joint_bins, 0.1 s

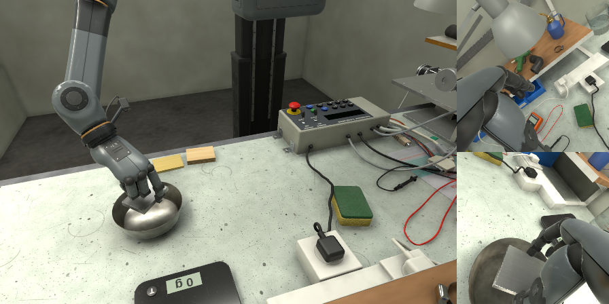R joints 59 81 -114 62 9 40 74, 547 -507 75, -1 5 -100, 81 59 2, 37, tips 16 7 124, 26 77 125, 6 44 64, -13 42 57. L joints 94 45 -58 96 -112 94 -112, 531 -33 438, 0 0 -100, -100 0 0, 96, tips 17 13 122, 29 -106 123, 6 -107 125, -18 -107 121. Torso joints 755. Camera 1016 -446 488, -79 21 -58, 28 96 -3

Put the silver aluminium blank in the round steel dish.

122 121 130 120 133 129 124 59 128 128 128 128 128 128 128 128 128 128 129 127 128 128 128 128 128 128 128 255 128 128 128 128 128 128 128 128 128 128 128 128 128
